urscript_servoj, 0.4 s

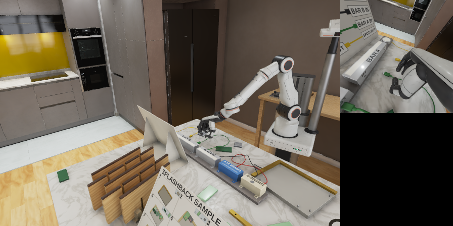R joints 38 14 118 -71 37 117, 480 -439 49, 33 -10 -94, -31 -95 -1, 12, tips 24 43 154, 25 91 156, 9 62 105, -14 57 94, -30 56 84. Torso joints 491. Base. Camera 1623 164 795, -72 -57 -40, -60 80 -4
servoj([0.6614, 0.2465, 2.0596, -1.2458, 0.6531, 2.0445])
rq_move(232)
set_thumb([0.024, 0.043, 0.154])
set_index([0.025, 0.091, 0.156])
set_middle([0.009, 0.062, 0.105])
set_ring([-0.014, 0.057, 0.094])
set_little([-0.030, 0.056, 0.084])
set_torso([0.491])
set_base([0.000, 0.000, 0.0000])

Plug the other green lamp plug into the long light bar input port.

servoj([0.6577, 0.2665, 2.0529, -1.2704, 0.6558, 2.0681])
set_index([0.025, 0.090, 0.156])
set_base([0.000, 0.000, -0.0004])
